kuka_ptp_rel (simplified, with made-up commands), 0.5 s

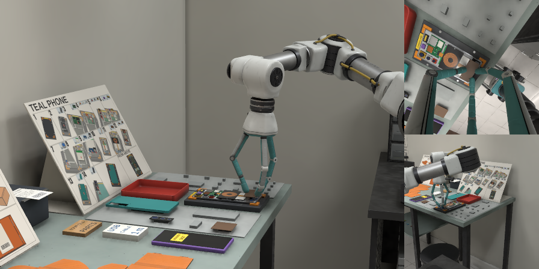R joints 129 48 -109 116 -78 83 65, 487 -142 38, 6 -1 -100, -100 1 -6, 23, tips 0 -21 199, 12 9 198, -14 10 199. Torso joints 187. Base. Camera 153 1343 476, 30 -93 -19, -95 -30 0

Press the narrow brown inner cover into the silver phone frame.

PTP_REL {A1 -0.55, A2 1.24, A3 0.05, A4 0.96, A5 -0.75, A6 -1.24, A7 -0.04}
GRIP(7.8)
